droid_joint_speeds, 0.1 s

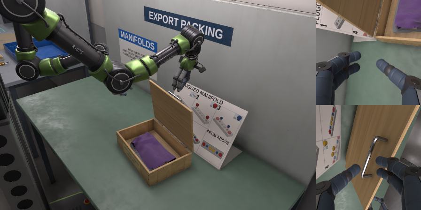R joints -2 35 78 16 -99 160, 628 -172 343, -39 -4 -92, -80 -49 36, 26, tips 0 -22 145, 12 21 147, -12 21 147. L joints -17 -12 120 20 -100 21, 456 60 253, 65 -27 -71, -76 -21 -61, 26, tips 0 22 146, 12 -21 146, -12 -22 146. Torso joints 841. Base. Camera 102 -1004 871, 38 75 -54, 90 -45 1

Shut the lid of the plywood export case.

[0.01, 0.03, -0.07, 0.02, 0.00, 0.00, 0.79, 0.000, 0.000, 0.000, 0.000, 0.000, 0.000, 0.000, 0.000, 0.000, 0.01, 0.01, -0.02, 0.00, 0.00, 0.00, 0.79, 0.000, 0.000, 0.000, 0.000, 0.000, 0.000, 0.000, 0.000, 0.000, 0.000, 0.000, 0.000, 0.00]
